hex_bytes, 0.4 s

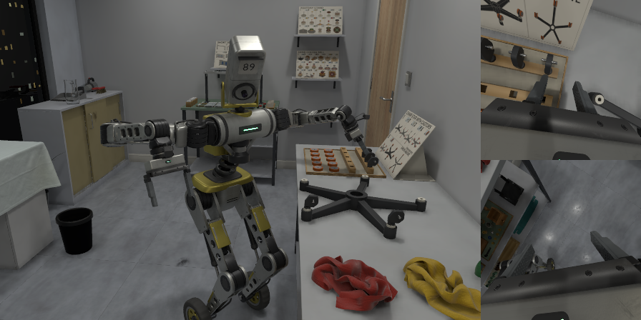R -199 451 1024, 23 93 -29, -79 0 -62, 110. L 597 500 1710, 55 83 -7, -12 0 -99, 49. Base. Camera 634, 0 31 95, 100 0 0

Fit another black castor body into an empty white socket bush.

80080080080080080000081167F9307FA8378078D8800800800
